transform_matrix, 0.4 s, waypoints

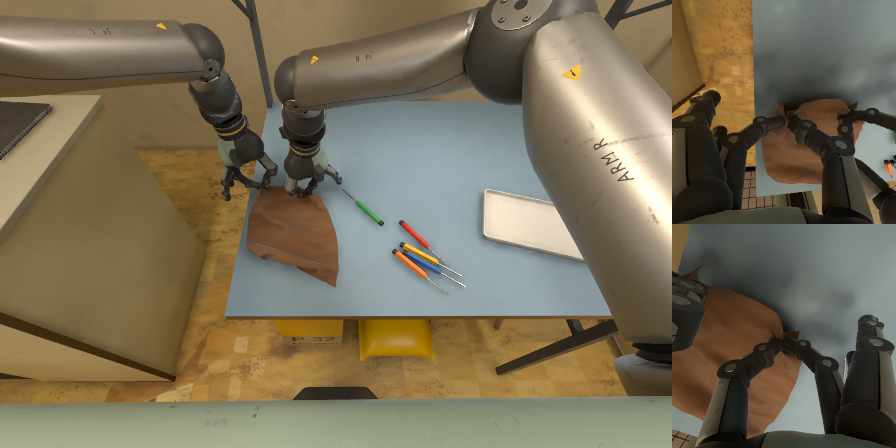R 607 67 29, 11 8 -99, 61 -79 1, 0, tips 0 -11 145, 23 87 142, 0 4 147, -23 84 142. L 614 175 45, -5 -15 -99, 3 -99 15, 0, tips 0 11 143, 23 -77 145, 0 -6 143, -23 -78 145. Base. Camera 129 1 577, 57 -1 -82, -1 -100 0
right matrix: 0.785 0.609 0.112 0.607 0.605 -0.793 0.076 0.067 0.134 0.008 -0.991 0.029; gripper: 0.000; thumb: 0.000 -0.011 0.145; index: 0.023 0.087 0.142; middle: 0.000 0.004 0.147; ring: -0.023 0.084 0.142
left matrix: 0.998 0.034 -0.050 0.614 0.026 -0.988 -0.154 0.175 -0.054 0.153 -0.987 0.045; gripper: 0.000; thumb: 0.000 0.011 0.143; index: 0.023 -0.077 0.145; middle: 0.000 -0.006 0.143; ring: -0.023 -0.078 0.145
base: 0.000 0.000 0.000

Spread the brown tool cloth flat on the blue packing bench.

right matrix: 0.882 0.459 0.111 0.603 0.451 -0.888 0.086 0.048 0.138 -0.026 -0.990 0.048; thumb: 0.000 0.002 0.139; index: 0.023 0.083 0.143; middle: 0.000 -0.017 0.136; ring: -0.023 0.077 0.146
left matrix: 0.998 0.027 -0.051 0.608 0.021 -0.993 -0.116 0.172 -0.054 0.115 -0.992 0.052; thumb: 0.000 -0.010 0.131; index: 0.023 -0.078 0.145; middle: 0.000 0.022 0.125
